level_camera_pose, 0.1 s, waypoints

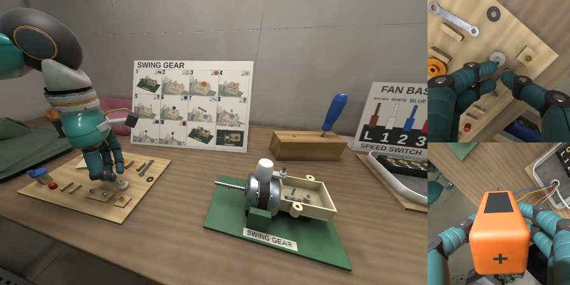R 352 -39 105, 0 100 -1, 80 0 60, 36, tips 0 -26 145, 12 27 146, -12 26 147. L -224 225 232, -1 100 1, 33 1 -94, 4, tips 0 11 143, 12 -10 145, -12 -10 145. Base. Head 5 32. Camera 288, 0 53 85, 100 0 0
R588490276500600499580500560036t500500500i500500500m500500500 L444556308499600501533501406004t500500500i500500500m500500500 B500500500 E500500

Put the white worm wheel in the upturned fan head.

R588490276500600499580500560021t500530487i500475492m500475492 L444556308499600501533501406015t500506503i500494502m500494502 E496495
